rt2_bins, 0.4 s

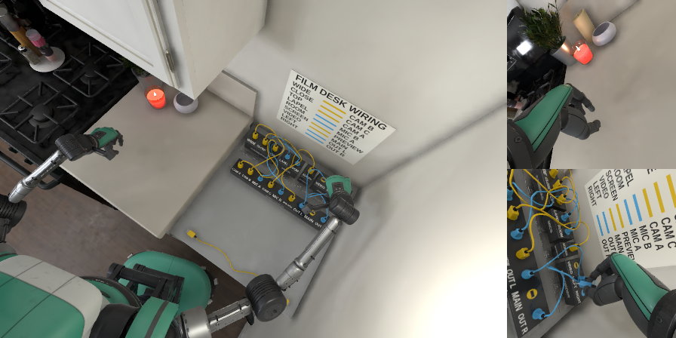R 604 -616 166, 11 -34 -93, 95 30 0, 0, tips 17 36 124, 16 56 126, 6 45 63, -10 43 56, -22 42 51. L 559 203 102, -1 0 -100, -100 0 1, 9, tips 15 -30 124, 15 -65 125, 6 -43 74, -10 -40 66, -21 -39 60. Base. Camera 268 -336 1028, 36 2 -93, 27 -96 8

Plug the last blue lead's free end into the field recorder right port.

0 156 85 112 79 106 122 255 128 128 128 128 128 128 128 128 128 128 128 128 128 128 128 128 128 128 128 128 128 230 128 128 128 128 128 128 128 128 128 128 128 128 128 128 128 128 128 128
